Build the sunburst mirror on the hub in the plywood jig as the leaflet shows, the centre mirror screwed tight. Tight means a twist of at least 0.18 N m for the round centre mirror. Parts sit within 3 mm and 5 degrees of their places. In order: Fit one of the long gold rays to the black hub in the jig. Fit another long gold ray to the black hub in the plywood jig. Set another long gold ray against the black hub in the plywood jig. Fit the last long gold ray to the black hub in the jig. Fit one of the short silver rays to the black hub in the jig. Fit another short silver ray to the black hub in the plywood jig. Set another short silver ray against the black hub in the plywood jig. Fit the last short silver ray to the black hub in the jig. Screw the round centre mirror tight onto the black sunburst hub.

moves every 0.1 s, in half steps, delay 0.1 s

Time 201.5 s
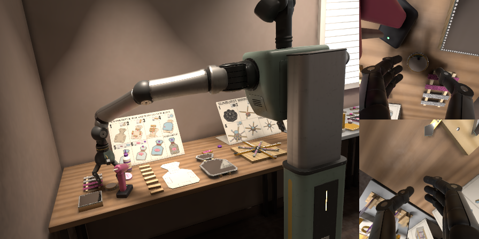C514 R656627638500600500409500542021t500480645i523518646m500518646r477519647e718525611 L400635532500600500409500460071t500545645i523456647m500456646r477457646e463531506

L505530503
L503528503
L503522501t500498500i500502500m500502500r500502500
L504514499t500495500i500505500m500505500r500505500
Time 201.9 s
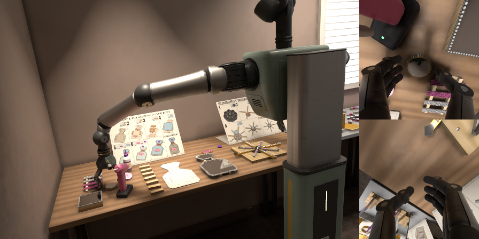C514 R656627638500600500409500542021t500480645i523518646m500518646r477519647e718525611 L400641532500600500408500460071t500545645i523456647m500456646r477457646e464534509

L504510501t500491500i500508500m500509500r500509500
Lt500489500i500511500m500511500r500511500
Lt500488500i500512500m500512500r500512500
Lt500499500i500501500m500501500r500501500
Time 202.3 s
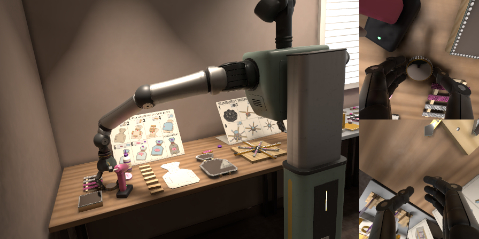C514 R656627638500600500409500542021t500480645i523518646m500518646r477519647e718525611 L400644533500600500409500460055t500537645i523465647m500465647r477466647e464536510

Lt500495499i500500499m500503500r500500499
Lt500489497i500502499m500507499r500502499
Lt500484496i500506499m500510498r500506499
Lt500486497i500505499
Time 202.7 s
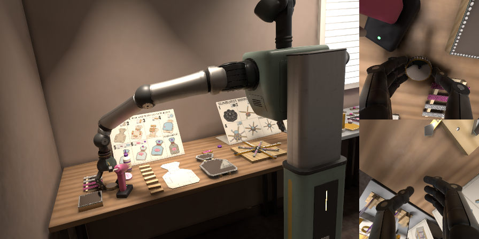C514 R656627638500600500409500542021t500480645i523518646m500518646r477519647e718525611 L400643533500600500408500460052t500534645i523468646m500464647r477469646e464536510

Lt500485497i500507499m500516497r500507499
Li500508499m500517497
hold
Lt500485497i500506499
hold
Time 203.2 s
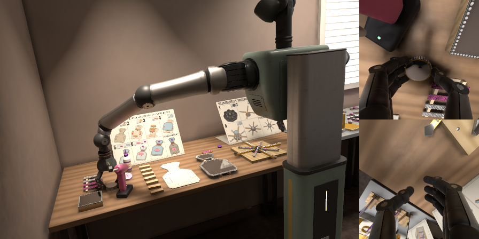C514 R656627638500600500409500542021t500480645i523518646m500518646r477519647e718525611 L400643533500600500408500460051t500533644i523471646m500464647r477472646e464536510

hold
L501486497
L502470499
L503446501
L503428508
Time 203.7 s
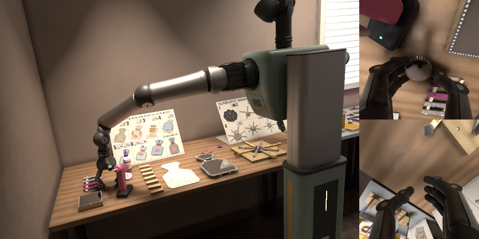C514 R656627638500600500409500542021t500480645i523518646m500518646r477519647e718525611 L400642532500600500408500460051t500533645i523471646m500464647r477472646e464534508

L507422527
L517430549
L539456567498498501500
L562484572498496501500
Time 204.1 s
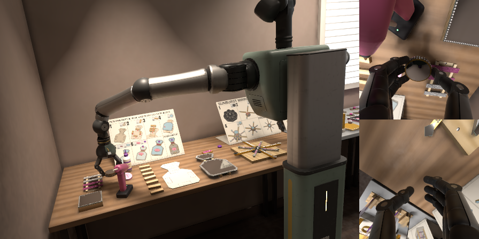C514 R656626638500600500409500542021t500480645i523518646m500518646r477519647e718525611 L401626538500600500409500460051t500533645i523471646m500464647r477472646e463528506

L585496558500494500500
L599496543500490500500
L603494531502490499500
L606496527502490499500
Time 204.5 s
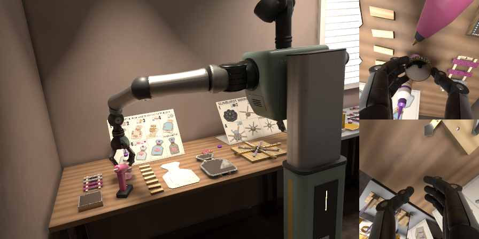C514 R656627638500600499409501542021t500480645i523518646m500518646r477519647e718525611 L418625551500600499411499455051t500533645i523471646m500464647r477473646e463526500

L606498527500490500500
L606498527499490498500
L607498529501490497500
Re499500504 L606498527502488499500e499494509
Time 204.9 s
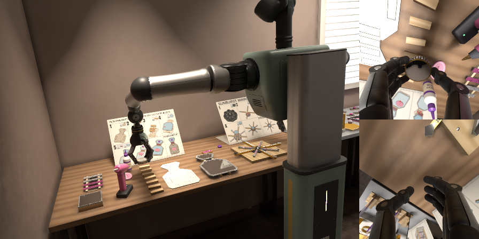C514 R656627638500600500409500542021t500480645i523518646m500518646r477519647e718525611 L440624558499600499414499448051t500533645i523471646m500464647r477473646e464526494

L606496527500488500500e496492518
L606496527499490498500e495496529
L604498526499490498500e497500535
L604498526499490498500e498498543
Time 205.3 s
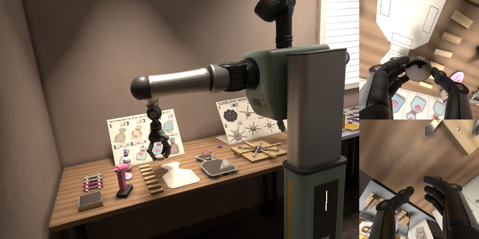C514 R656627638500600500409500542021t500480645i523518646m500518646r477519647e718525611 L463624565499600500419499442051t500533645i523471646m500464647r477473646e464526497

L606498527499490498500e499496553
L604498526500490500500e500498561
L604498526502488499500e501500567
L604498526501488497500e505500577
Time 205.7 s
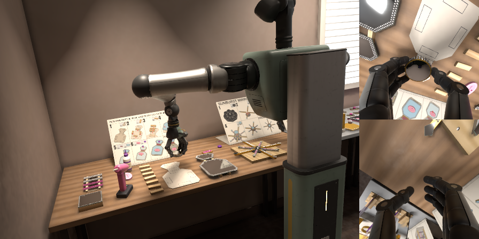C514 R656627638500600500409500542021t500480645i523518646m500518646r477519647e718526611 L485624571499600499424499436051t500533645i523471646m500464647r477473646e463525508

L604498526499490498500
L606498526500490500500
L604498526500490500500
L604498528499490498500e532494607
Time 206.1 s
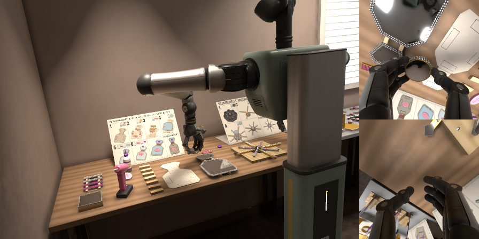C514 R656627638500600500409500542021t500480645i523518646m500518646r477519647e718525611 L508624577499600500429499429051t500533645i523471646m500464647r477473646e466525526

Re499498503 L604498526499490498500e543482610
L602498527502488499500e550488604
L602498527500488500500e560500602
L602498527500490500500e571486603
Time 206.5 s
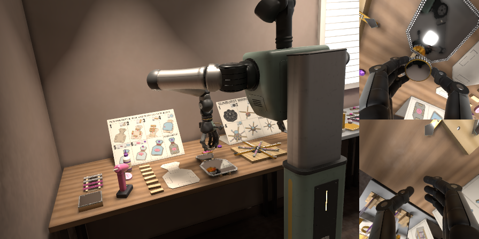C514 R656627638500600500409500542021t500480645i523518646m500518646r477519647e718525611 L531624584500600500435500424051t500533645i523471646m500464647r477473646e474524549

L602498527500490500500e577486597
L602498527502490499500e577496584
L601500525499490498500e580506574
L602498527499490498500e591498571
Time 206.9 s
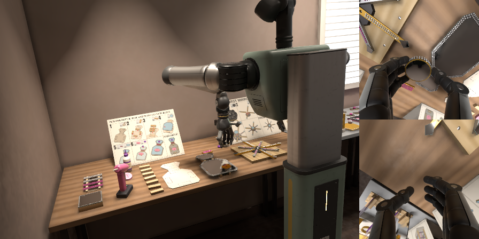C514 R656627638500600499409500542021t500480645i523518646m500518646r477519647e718525611 L553624590499600500441499419051t500533645i523471646m500464647r477473646e491522570

L602498527500488500500e596484567
L600498528502490499500e599492555
L602500527502490499500e594508547
L599500526502490499500e593512538
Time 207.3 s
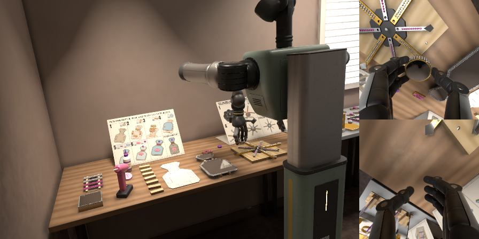C514 R656627638500600500409500542021t500480645i523518646m500518646r477519647e718525611 L576624597499600499448499415051t500533645i523471646m500464647r477473646e512520584

L591502524502490499500
L576512519500492500500
L553524514499494498500
L534532507
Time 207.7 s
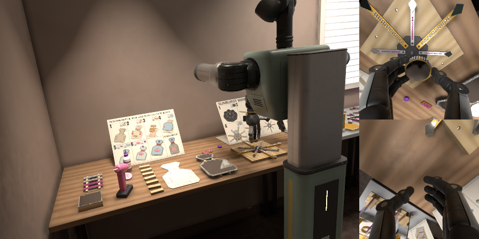C514 R657627638500600500409500542021t500480645i523518646m500518646r477519647e718525611 L596626602499600499454499411051t500533645i523471646m500464647r477473646e531524591

L516530503
L504522499502500499500
L499510498
hold
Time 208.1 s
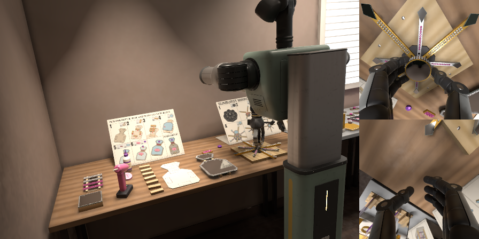C514 R656627638500600499409500542021t500480645i523518646m500518646r477519647e718525611 L601632604500600499455499411051t500533645i523471646m500464647r477473646e536529592

hold
hold
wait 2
L497498497
L494498496
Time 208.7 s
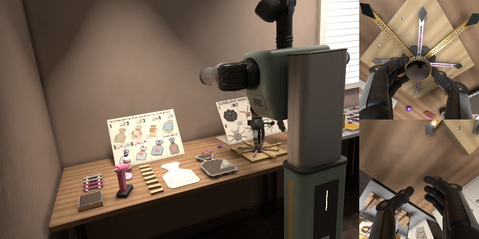C514 R656627638500600499409500542021t500480645i523518646m500518646r477519647e718525611 L601633604500600500455500411051t500533645i523471646m500464647r477473646e536529592

L497498497
hold
hold
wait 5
L499504498
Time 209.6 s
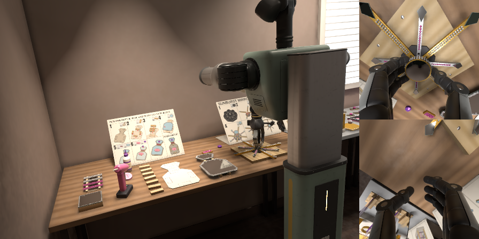C514 R656627638500600499409500542021t500480645i523518646m500518646r477519647e718525611 L600633604500600500455500411051t500533645i523471646m500464647r477473646e536529591

L497510499
L497514499
L497514499502500499500
L499512496
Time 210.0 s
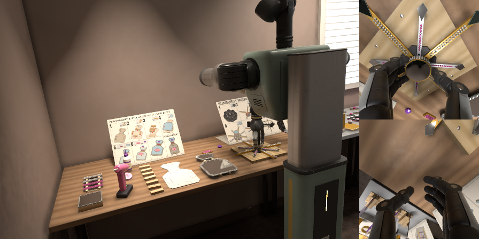C514 R656627638500600499409500542021t500480645i523518646m500518646r477519647e718525611 L600635604500600500455500411051t500533645i523471646m500464647r477473646e536530591

L499508496
L499508498
L499508498
hold
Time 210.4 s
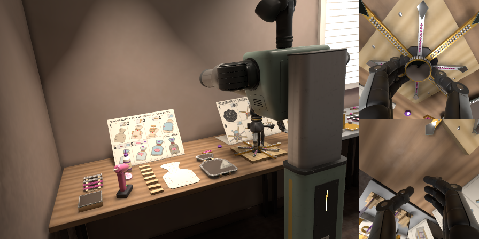C514 R656627638500600500409500542021t500480645i523518646m500518646r477519647e718525611 L600637604500600500455500411051t500533645i523472646m500465646r477473645e536532591

hold
hold
L499502498498502501500
L497500497498506501500
L497500497500518500500e509490503
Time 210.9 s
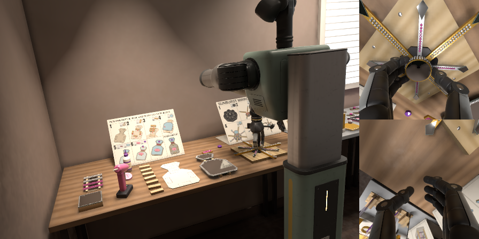C514 R656627638500600499409500542021t500480645i523518646m500518646r477519647e718525611 L600637604500600500454500411051t500533645i523472646m500465646r477473645e536532591

L497500497500536500500
L497500497500566500500
L497502497498592501500
L497502499499604503500e525466506
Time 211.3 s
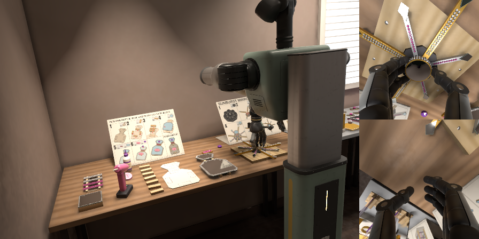C514 R656627638500600499409500542021t500480645i523518646m500518646r477519647e718525611 L600637604501600501425501433051t500533645i523472646m500465646r477473645e536529592

L497502497501606502500
L495502497500606500500
L495502497498606501500e522466501
L495502497499606503500e520476502
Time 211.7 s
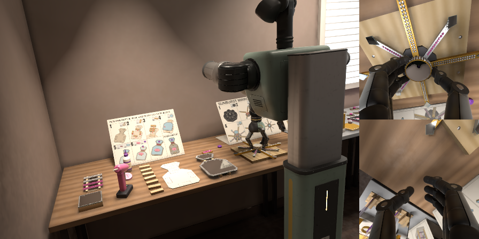C514 R657627638500600500409500542021t500480645i523518646m500518646r477519647e718525611 L600637605501600501400501496051t500533645i523472646m500465646r477473645e540522592

L496502499501606502500
L496502499500604500500e504502501
L497502499500604500500e504506501
L497502499501604502500e503508501
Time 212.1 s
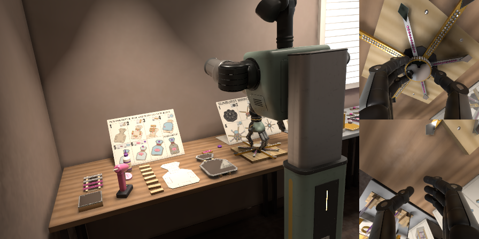C514 R657627638500600499409500542021t500480645i523518646m500518646r477519647e718525611 L601637605501600500427501568051t500533645i523472646m500464646r477473645e543518592

L497502499501606502500e503508501
L497502497500606500500e504502501
L497502497502606499500e500504500
L497502497502604499500e506506500
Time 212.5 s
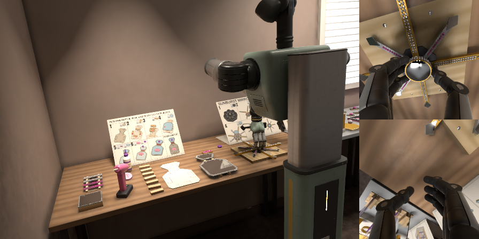C514 R656627638500600500409500542021t500480645i523518646m500518646r477519647e718525611 L601637605501600499506501600051t500533645i523472646m500464646r477473645e543519592

L497502499500604500500e503504501
L497502499502606499500e504504501
L497502497502606499500e504500501
L497502497502604499500e500506500
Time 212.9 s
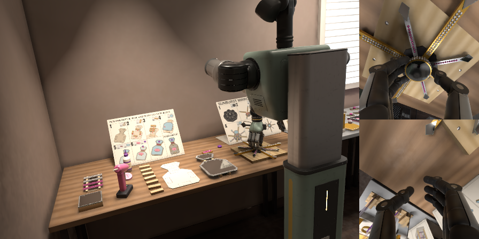C514 R656627638500600499409500542021t500480645i523518646m500518646r477519647e718525611 L601637605500600499575500567051t500533645i523472646m500465646r477473645e544519592

L497502497502606499500e500504500
L497502497502606499500e498504501
L497502497500606500500e503506501
L497502497499606498500e500504500
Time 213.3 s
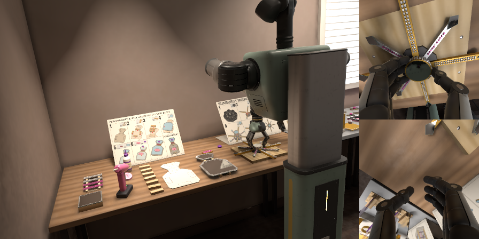C514 R656627638500600500409500542021t500480645i523518646m500518646r477519647e718525611 L601637604499600500600501494051t500533645i523472646m500465646r477473645e544519592

L497502497499606498500e494506500
L497502497501604497500
L497502497499600498500
L496502495500582500500
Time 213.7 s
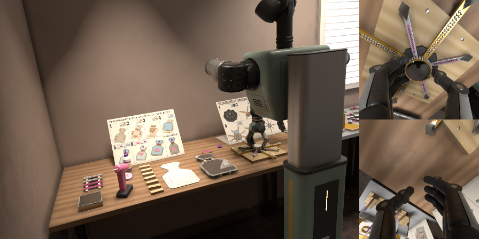C514 R656627638500600500409500542021t500480645i523518646m500518646r477519647e718525611 L601637604500600500573500432051t500533645i523472646m500465646r477473645e544519592

L497502497500562500500
L497502497499534498500
hold
hold
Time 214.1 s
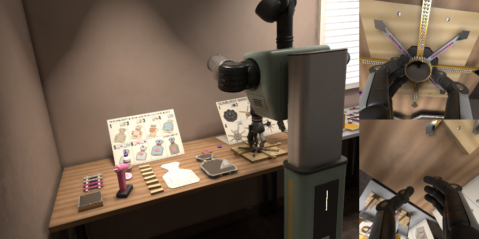C514 R657627638500600500409500542021t500480645i523518646m500518646r477519647e718525611 L601637604500600501534501406051t500533645i523472646m500465646r477473645e547514592

L499502496498502501500t500488498i500503499m500512498r500502500
Lt500496500i500501500m500504500r500501500
L497500497t500501500i500499500m500500501r500499500
L497500499499494498500m500499500
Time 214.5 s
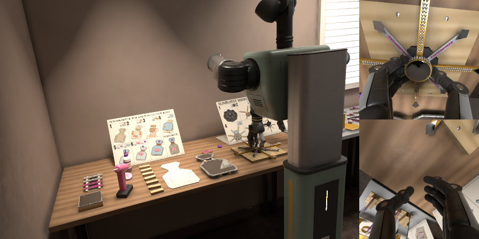C514 R656627638500600499409500542021t500480645i523518646m500518646r477519647e718525611 L601637604499600500533501405052t500534645i523471646m500464646r477473646e547514592

L497500499500488500500t500501500i500499500r500499500
L497498499500476500500i500499500m500499500r500499500
L500496500500444500500t500502500i500497500m500497500r500497500
L500496500500412500500t500506500i500490501m500493500r500491501
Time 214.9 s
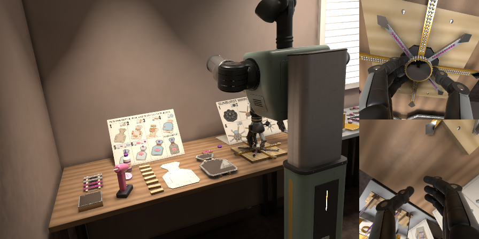C514 R656627638500600499409500542021t500480645i523518646m500518646r477519647e718525611 L600637604500600500546500411056t500536645i523470646m500462647r477472646e546515592

L500498500500396500500t500511499i500487501m500491500r500487501
L498498501500394500500t500511499m500494500r500488501
L499496498501396502500t500506500
L499496498503396501500t500501500i500498500m500501500
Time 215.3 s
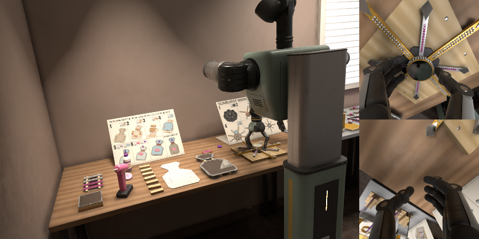C514 R656627638500600499409500542021t500480645i523518646m500518646r477519647e718525611 L600637605500600499591500459071t500544645i523459647m500455647r477461647e541522592

L501496497502394499500m500502500
L499496498500394500500
L499496498500394500500
L499498498500394500500t500499500
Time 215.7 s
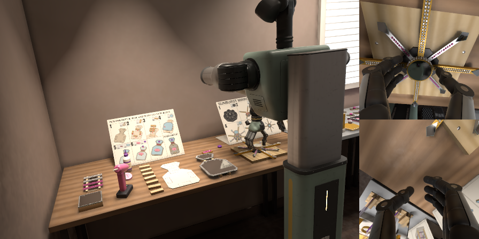C514 R656627638500600500409500542021t500480645i523518646m500518646r477519647e718525611 L600637605500600499589500545072t500546645i523457647m500456647r477458647e537529592

L499498498500394500500
L499496498501396502500e502508499
L499496498501394502500e504500501
L499498496500396500500e503494501
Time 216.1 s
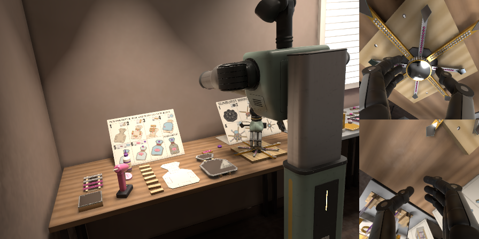C514 R656627638500600499409500542021t500480645i523518646m500518646r477519647e718525611 L600636605500600500540500592071t500545645i523457647m500456647r477458647e535534591

L499500496500394500500
L497498499500394500500e500500500
L499500498500392500500e500498500
L499498498500394500500e500498500
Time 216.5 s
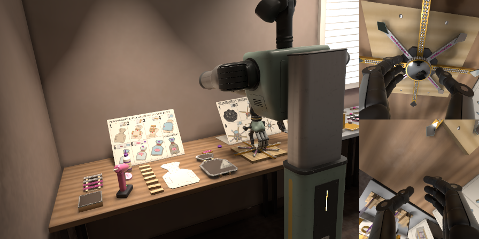C514 R656627638500600499409500542021t500480645i523518646m500518646r477519647e718525611 L600636605500600500454500589071t500545645i523457647m500456647r477458647e535534591

L499498496500394500500e500502500
L499498496500394500500e500496500
L499500496500394500500e504502501
L499498498500394500500e502508499
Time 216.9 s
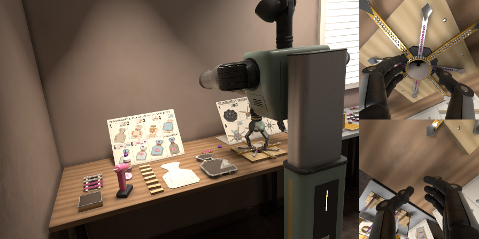C514 R656627638500600499409500542021t500480645i523518646m500518646r477519647e718525611 L600636604500600500404500529071t500545645i523457647m500456647r477458647e535534591

L499498498500394500500e500500500
L499498498500394500500e500500500
L499498496500394500500e500498500
L499500496500398500500t500498500i500502500m500502500r500502500
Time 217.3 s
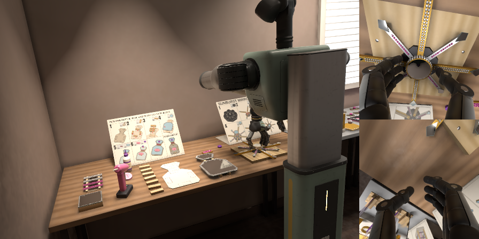C514 R656627638500600499409500542021t500480645i523518646m500518646r477519647e718525611 L600636604500600500412500453071t500545645i523457647m500456647r477458647e535534591

L499500498500422500500t500495500i500505500m500505500r500505500e497504499
L499500498500448500500t500491500i500508500m500508500r500509500e505486503
L499496498500472500500t500489500i500511500m500511500r500511500
L499498496500486500500t500488500i500512500m500512500r500512500
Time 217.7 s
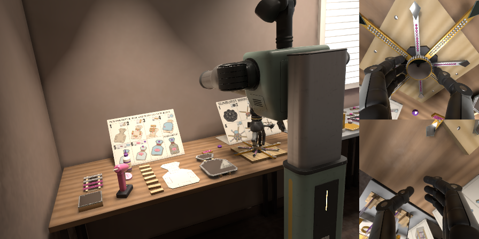C514 R656627638500600499409500542021t500480645i523518646m500518646r477519647e718525611 L600636605500600500445500417063t500541645i523461647m500460647r477462647e535534591

L497498497500494500500t500499500i500501500m500501500r500501500
L497498497500496500500t500495499i500500499m500502499r500500499
L497500497500500500500t500489498i500501499m500506499r500502499
L497500497502504499500t500485496i500505498m500510498r500505498
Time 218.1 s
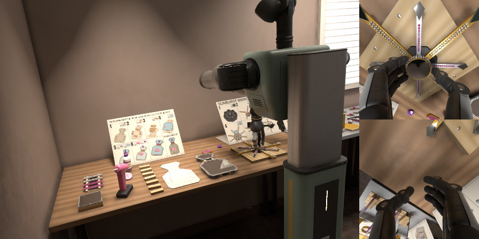C514 R656627638500600499409500542021t500480645i523518646m500518646r477519647e718525611 L600636604500600500451500413054t500536645i523468646m500464647r477469646e535534591

L499498496502506499500t500487497i500505499r500505499
L499498496500504500500t500484496i500508499m500515498r500507499
hold
hold
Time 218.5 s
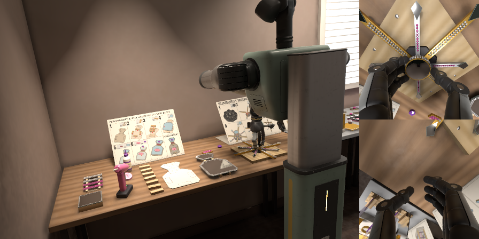C514 R656627638500600499409500542021t500480645i523518646m500518646r477519647e718525611 L600636604500600500449500414052t500533644i523471646m500463647r477472646e535534591

hold
L497498497500520500500i500506499
L497498499500542500500e505480503
L497498499500568500500
L497498499500590500500
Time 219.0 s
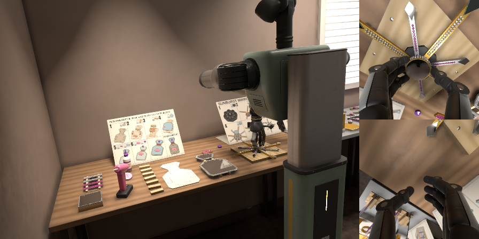C514 R656627638500600499409500542021t500480645i523518646m500518646r477519647e718525611 L600636604500600500440500420052t500533644i523471646m500464647r477472646e535532591

L497498499500602500500e514470504
L497500499500604500500
L497500499500604500500e518462504
L497498499500604500500
